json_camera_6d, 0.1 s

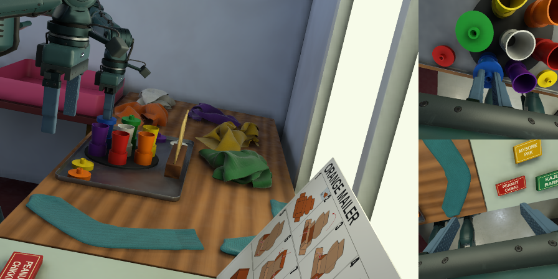R -245 -38 933, -18 95 27, -4 27 -96, 110. L -281 -71 1572, -18 95 27, -2 27 -96, 15. Base. Camera 1292, 18 -95 -27
{"right": {"position": [-0.245, -0.038, 0.933], "rotation": [0.983, 0.182, 0.015, -0.035, 0.268, -0.963], "gripper": 0.110}, "left": {"position": [-0.281, -0.071, 1.572], "rotation": [0.984, 0.178, 0.028, -0.022, 0.274, -0.962], "gripper": 0.015}, "base": [0.000, 0.000, 0.000]}

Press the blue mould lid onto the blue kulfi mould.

{"right": {"position": [-0.243, -0.038, 0.934], "rotation": [0.983, 0.184, 0.015, -0.035, 0.267, -0.963], "gripper": 0.110}, "left": {"position": [-0.281, -0.072, 1.572], "rotation": [0.983, 0.184, 0.029, -0.021, 0.269, -0.963], "gripper": 0.026}, "base": [0.000, 0.000, 0.000]}
